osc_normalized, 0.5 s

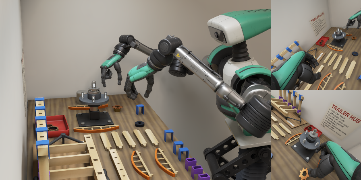R 596 -212 1003, -10 19 -98, 87 49 1, 40, tips 15 8 124, 15 83 126, 6 43 74, -10 40 66, -22 39 59. L 469 263 1115, -7 -25 -97, -97 25 0, 22, tips 15 -28 125, 21 -65 126, 4 -65 125, -13 -66 122, -27 -68 109. Base. Camera 497 1538 1541, -1 -95 -31, -100 0 2

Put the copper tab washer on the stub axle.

[-0.079, -0.141, -0.409, 0.158, 0.091, 0.148, 0.25, 0.000, 0.040, -0.002, 0.000, 0.016, -0.003, 0.000, 0.000, 0.000, -0.006, -0.005, 0.005, 0.005, 0.000, 0.001, 0.000, 0.000, 0.000, 0.000, 0.000, 0.000, 0.53, 0.000, 0.000, 0.000, 0.000, 0.000, 0.000, 0.000, 0.000, 0.000, 0.000, 0.000, 0.000, 0.000, 0.000, 0.000, 0.000, 0.000, 0.000]
